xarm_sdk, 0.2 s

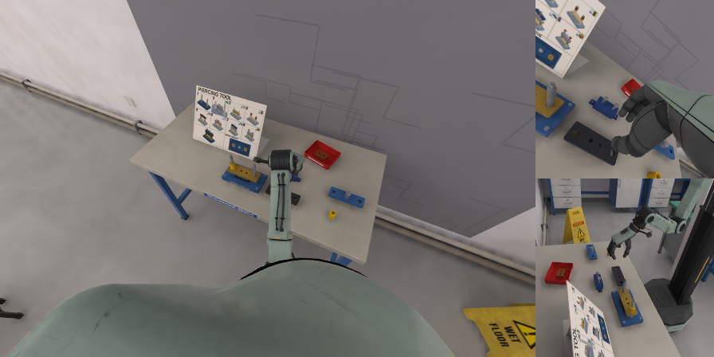R 617 235 977, 0 0 -100, 100 4 0, 42, tips 20 26 149, 31 87 150, 8 87 150, -13 48 79. Base. Camera 94 36 1713, 51 29 -81, 49 -87 0
arm.set_servo_cartesian([616.7, 234.5, 977.0, 179.8, -0.2, 92.1])
arm.set_gripper_position(309)
arm.move_thumb(20.0, 25.8, 149.1)
arm.move_index(30.8, 86.8, 150.1)
arm.move_middle(8.4, 86.7, 150.1)
arm.move_ring(-13.3, 48.2, 79.5)
base.move(0.0, 0.0, 0.0)

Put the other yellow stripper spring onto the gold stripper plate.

arm.set_servo_cartesian([617.7, 185.8, 959.9, 179.8, -0.2, 91.1])
arm.set_gripper_position(311)
arm.move_thumb(19.9, 25.9, 149.1)
arm.move_middle(8.4, 86.6, 150.1)
arm.move_ring(-13.3, 48.1, 79.5)
